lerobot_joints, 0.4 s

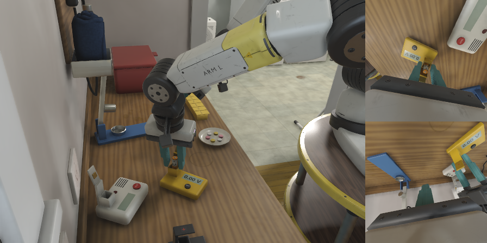R joints -8 25 -11 123 -49 -21 27, 688 -96 992, 71 30 -64, -39 92 0, 0. L joints 12 48 30 86 -19 56 -86, 654 35 913, -7 -25 -97, 96 -29 0, 28. Camera 656 667 1410, -3 -86 -51, -100 2 2
{"right_j1.pos": -7.8, "right_j2.pos": 25.0, "right_j3.pos": -10.7, "right_j4.pos": 122.6, "right_j5.pos": -49.4, "right_j6.pos": -21.0, "right_j7.pos": 27.2, "right_grip.pos": 0, "left_j1.pos": 12.1, "left_j2.pos": 47.6, "left_j3.pos": 29.6, "left_j4.pos": 85.6, "left_j5.pos": -19.1, "left_j6.pos": 55.7, "left_j7.pos": -85.7, "left_grip.pos": 26}

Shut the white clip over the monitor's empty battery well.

{"right_j1.pos": -7.8, "right_j2.pos": 25.0, "right_j3.pos": -10.8, "right_j4.pos": 122.6, "right_j5.pos": -49.3, "right_j6.pos": -21.0, "right_j7.pos": 27.1, "right_grip.pos": 0, "left_j1.pos": 12.1, "left_j2.pos": 46.8, "left_j3.pos": 29.9, "left_j4.pos": 85.2, "left_j5.pos": -18.7, "left_j6.pos": 56.8, "left_j7.pos": -85.7, "left_grip.pos": 26}
